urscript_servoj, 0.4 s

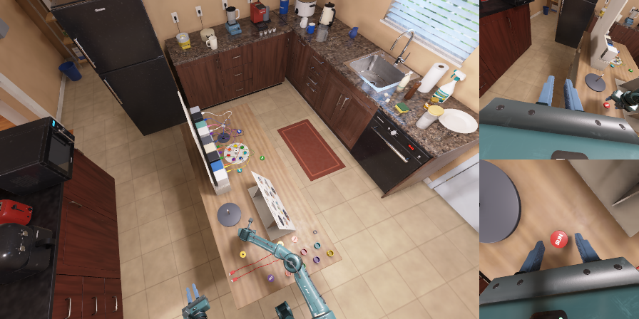R joints 89 11 -111 43 88 -69 75, 665 -180 55, 23 -19 -95, -63 -78 1, 60. L joints 107 61 -87 130 46 -75 74, 517 220 355, 91 0 -43, 0 -100 1, 21. Torso joints 390. Base. Camera 350 -58 1508, 49 -21 -84, -51 -86 -8
servoj([1.5448, 0.1940, -1.9424, 0.7574, 1.5276, -1.2098, 1.3064]) # right
rq_move(117) # right
servoj([1.8603, 1.0722, -1.5158, 2.2624, 0.8098, -1.3173, 1.2850]) # left
rq_move(207) # left
set_torso([0.390])
set_base([0.000, 0.000, 0.0000])

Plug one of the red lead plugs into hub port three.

servoj([1.4675, 0.1379, -1.9301, 0.6311, 1.5137, -1.1703, 1.2615]) # right
